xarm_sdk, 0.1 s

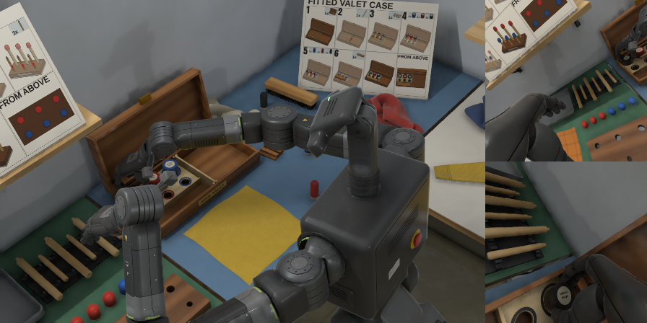R 690 66 61, 1 -1 -100, 90 43 1, 37, tips 16 20 124, 24 71 126, 6 71 125, -10 43 56, -22 42 51. L 380 388 356, 0 0 -100, -100 0 0, 96, tips 15 12 123, 21 -106 124, 4 -106 125, -13 -107 122, -28 -104 102. Base. Camera -424 986 1496, 45 -57 -69, -81 -58 -5
right.set_servo_cartesian([690.3, 66.2, 60.7, 179.6, 0.8, 115.7])
right.set_gripper_position(324)
right.move_thumb(15.9, 19.7, 124.4)
right.move_index(24.4, 71.2, 125.5)
right.move_middle(6.5, 71.3, 125.3)
right.move_ring(-10.4, 43.0, 56.1)
right.move_little(-22.0, 41.9, 50.6)
left.set_servo_cartesian([380.4, 387.7, 356.5, 179.9, -0.1, -90.0])
left.set_gripper_position(850)
left.move_thumb(15.0, 12.0, 123.1)
left.move_index(21.1, -105.7, 124.2)
left.move_middle(4.0, -106.2, 125.3)
left.move_ring(-12.6, -106.9, 121.5)
left.move_little(-28.2, -104.4, 102.2)
base.move(0.0, 0.0, 0.0)

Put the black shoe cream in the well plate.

right.set_servo_cartesian([690.2, 66.5, 60.5, 179.6, 0.8, 115.7])
right.set_gripper_position(342)
right.move_thumb(15.9, 17.9, 124.4)
right.move_index(24.4, 72.4, 125.6)
right.move_middle(6.5, 73.0, 125.4)
right.move_ring(-10.5, 43.2, 56.1)
right.move_little(-21.5, 41.6, 50.8)
left.set_servo_cartesian([380.3, 387.8, 356.4, 179.9, -0.1, -90.0])
